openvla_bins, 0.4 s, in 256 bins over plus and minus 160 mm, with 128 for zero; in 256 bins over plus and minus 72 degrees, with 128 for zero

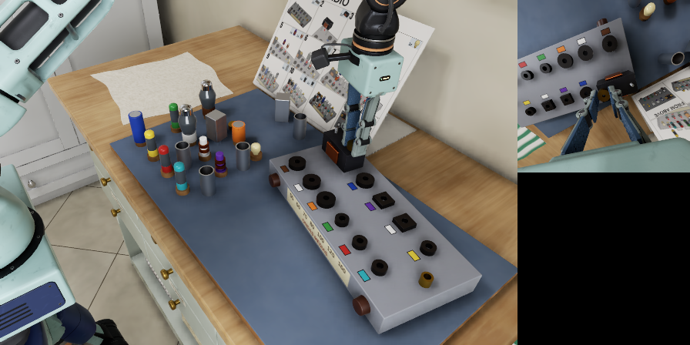R 178 -60 781, 0 75 66, -34 -62 71, 24. Base. Camera 600, 0 -75 -66

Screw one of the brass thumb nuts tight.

128 128 128 128 128 128 70 128 128 128
